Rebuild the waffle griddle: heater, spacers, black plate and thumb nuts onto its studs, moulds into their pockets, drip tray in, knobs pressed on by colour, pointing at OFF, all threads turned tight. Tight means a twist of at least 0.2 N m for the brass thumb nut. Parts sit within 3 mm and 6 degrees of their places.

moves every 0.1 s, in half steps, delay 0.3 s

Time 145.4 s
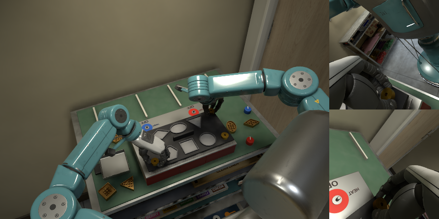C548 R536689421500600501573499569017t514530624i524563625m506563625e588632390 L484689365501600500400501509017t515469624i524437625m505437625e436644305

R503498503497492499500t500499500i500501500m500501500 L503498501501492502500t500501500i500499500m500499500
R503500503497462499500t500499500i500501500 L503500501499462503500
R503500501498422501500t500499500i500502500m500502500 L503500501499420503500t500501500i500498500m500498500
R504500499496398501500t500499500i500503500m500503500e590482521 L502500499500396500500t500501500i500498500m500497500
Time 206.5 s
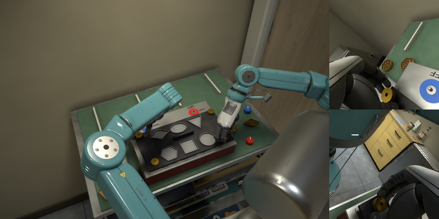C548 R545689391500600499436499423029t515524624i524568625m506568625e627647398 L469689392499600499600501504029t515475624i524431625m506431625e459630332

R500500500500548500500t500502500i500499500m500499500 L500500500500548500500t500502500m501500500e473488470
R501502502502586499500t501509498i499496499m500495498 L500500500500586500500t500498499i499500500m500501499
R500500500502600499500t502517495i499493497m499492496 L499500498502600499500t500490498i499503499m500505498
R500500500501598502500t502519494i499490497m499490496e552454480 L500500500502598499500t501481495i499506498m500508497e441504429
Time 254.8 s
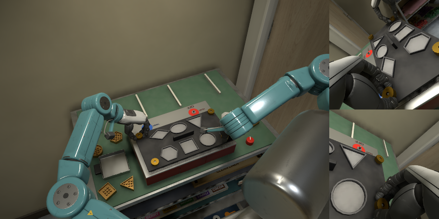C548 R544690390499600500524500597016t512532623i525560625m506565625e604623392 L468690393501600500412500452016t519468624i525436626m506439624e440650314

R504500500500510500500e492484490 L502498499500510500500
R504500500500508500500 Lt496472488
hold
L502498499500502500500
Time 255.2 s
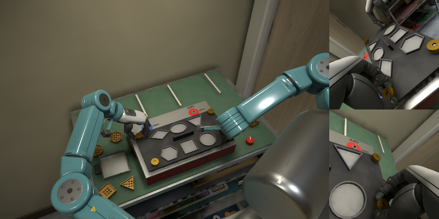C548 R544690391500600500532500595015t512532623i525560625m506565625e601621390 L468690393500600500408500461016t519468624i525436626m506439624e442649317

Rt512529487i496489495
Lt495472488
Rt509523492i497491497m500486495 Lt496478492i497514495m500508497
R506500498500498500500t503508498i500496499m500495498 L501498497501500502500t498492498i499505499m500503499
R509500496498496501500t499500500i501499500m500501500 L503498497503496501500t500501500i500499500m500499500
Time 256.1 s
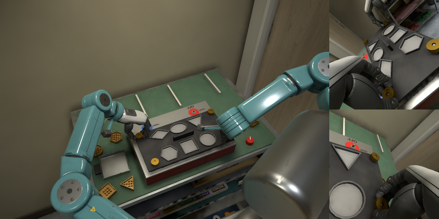C548 R545690390499600500532500595019t513530624i526562625m506566626e602620389 L468689393500600500408500460019t520470624i525435626m505438625e442650316

R502500499500420500500t501496500i499505500m500503500e573506511 Lt497505500i500497500m501494500
R502500499500422500500t502497500i498504499m500500499 Lt497504500m501494500
R500500500500450500500i498503500m500499500 Lt497501500i499500500m501498501
R500500500i499501500 L501500502500498500500t498500500
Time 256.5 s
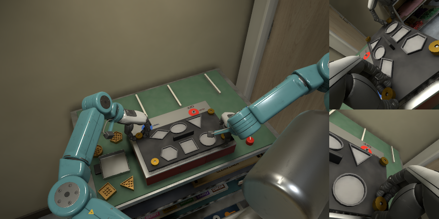C548 R545690390500600500499500600026t512527624i525566625m506569626e608620391 L468690392500600500410500455025t519473624i525431626m505434625e441650315

Rt501500500
Ri500499500 Lm500501500
hold
hold
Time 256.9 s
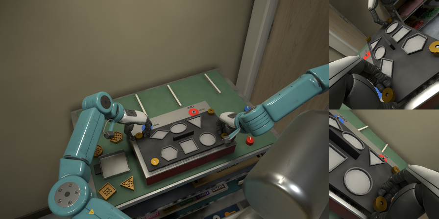C548 R545690390500600500469500595029t514525624i524570625m506569625e619622392 L468690392500600500411500455030t516475624i524431626m507430626e441649315

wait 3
R498500501t501504500i500495500m500495499
R496500501501500502500t501509500i500491500m500495499
R498500501501502502500t500504500i500496500m500495500
R500500500500506500500t500503500i500495500m500501500
R500500500500522500500t501509497i499496498m500496498e474490495
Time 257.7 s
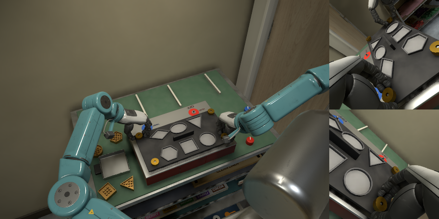C548 R545690390500600500470500595025t515527624i524567625m506567625e619622392 L468689392500600500411500455030t515475624i524431626m507431625e441649315

R500502500500536500500t502521493i498489497m500490496
R500500500500540500500t503525490i498488495m500487494
R500500500500536500500t503519493i498490496m500490496 L500500500
R500500500500532500500t505522492i498489496m499488495
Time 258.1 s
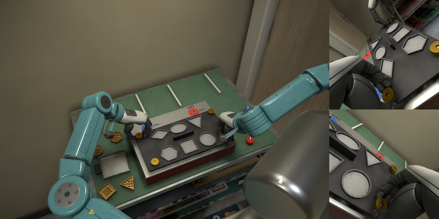C548 R545690390499600500480500598019t515530624i524563625m506565625e617621392 L468689392500600500411500455030t515475624i524431626m507431625e441649315

R500500500500526500500t507525490i498489496m499487495
R502500499499522498500t509528489i498487496m499485494
R503500501499520498500
R503500501500518500500t511528489i497488496m499484493
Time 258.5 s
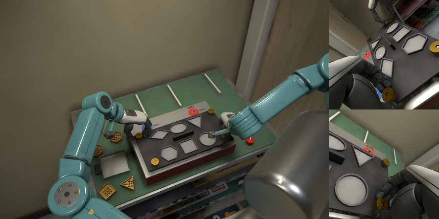C548 R544690390499600500505500600017t511531623i524562624m506565625e609620391 L468689392500600500411500455030t515475624i524431626m507431625e441649314

R503500501500518500500t511528488
R503500501500516500500e487494494
R504500499500516500500
R504500500500516500500
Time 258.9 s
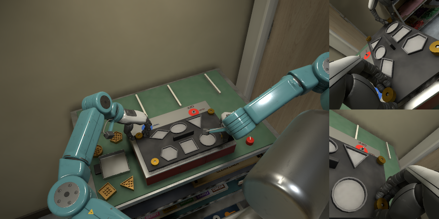C548 R544690390499600500518500598016t514532624i525560625m506565625e605620391 L468689392500600500411500455030t515475624i524431626m507431625e441649314

R504500500499514498500
R504500500499514498500
R504500500500512500500
hold
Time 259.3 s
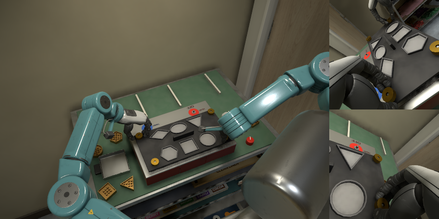C548 R544690390499600500529500596016t514532623i525560625m506565625e603620390 L468689392500600500411500455030t515475624i524431626m507431625e440650315

hold
R508500499499500498500t508521493i497491497m500487495
R513500499499498496500t503507498i499497499m500496498
R513500499499494496500t500499500i500501500m500501500
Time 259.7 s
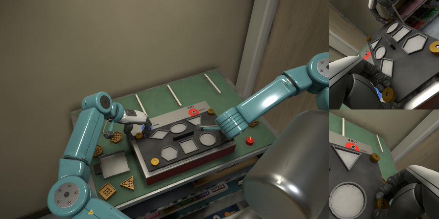C548 R544690390499600500534500594016t513532623i525560625m506565625e601620389 L468689392500600500411500455030t515475624i524431626m507431625e440650315

R508500499499484498500m500502500
R504500500498460501500t498499499i500500499m500503500
R504500500498434501500t498499499i499500499m500504500
R504500499500422500500t499497499i499502499m500504500e575502510
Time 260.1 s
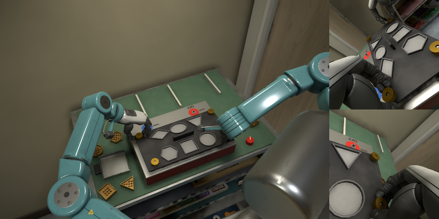C548 R545690390501600500531500595019t515530624i525564625m506565625e602620390 L468689392500600500411500455030t515475624i524431626m507431625e440650315

R499500498500424500500t499498500m500501501
R499500498500450500500
hold
Ri500499500m500499500
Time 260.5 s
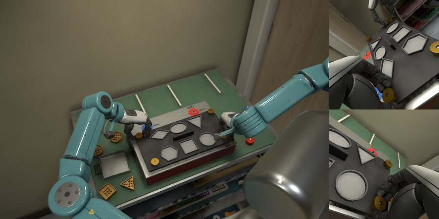C548 R546690390501600500492500600024t513528623i525566625m506569625e613621391 L469689392500600500411500455030t515475624i524431626m507431625e441650315

hold
Rt503500501i499503501m501497500
R497500499t503506501m501495500
R494500500501500502500t502508501m501495500
R494500500501502502500t501504500m500497500
